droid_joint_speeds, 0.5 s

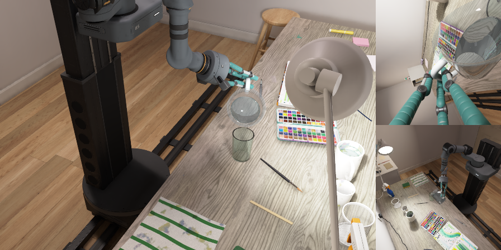R joints 77 -75 62 118 -32 -71 -104, 570 33 960, 57 66 -49, 16 -67 -72, 22. Torso joints 858. Base. Camera 910 -1081 1674, -36 69 -62, 89 46 0

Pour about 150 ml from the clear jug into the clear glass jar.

[-0.02, 0.11, 0.01, -0.05, -0.16, -0.04, 0.18, 1.00, 0.000, 0.000, 0.000, 0.000]
